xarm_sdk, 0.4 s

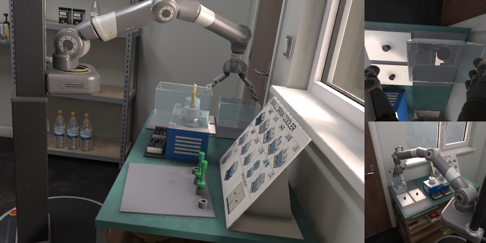R 775 -78 148, 0 0 -100, 91 -42 0, 152, tips 0 -117 158, 30 115 162, 0 115 162, -30 115 162. Base. Camera -69 -1449 507, 39 87 -31, 92 -37 11
arm.set_servo_cartesian([775.5, -78.0, 147.7, -179.8, 0.1, 65.2])
arm.set_gripper_position(850)
arm.move_thumb(0.0, -116.6, 158.2)
arm.move_index(30.3, 115.0, 161.9)
arm.move_middle(0.0, 115.1, 162.1)
arm.move_ring(-30.3, 115.4, 161.7)
base.move(0.0, 0.0, 0.0)

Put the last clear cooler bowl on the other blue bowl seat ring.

arm.set_servo_cartesian([807.7, -90.1, 140.1, -180.3, -0.1, 65.3])
arm.move_thumb(0.0, -117.3, 157.4)
arm.move_index(30.3, 116.2, 161.0)
arm.move_middle(0.0, 116.1, 161.6)
arm.move_ring(-30.3, 115.8, 161.5)
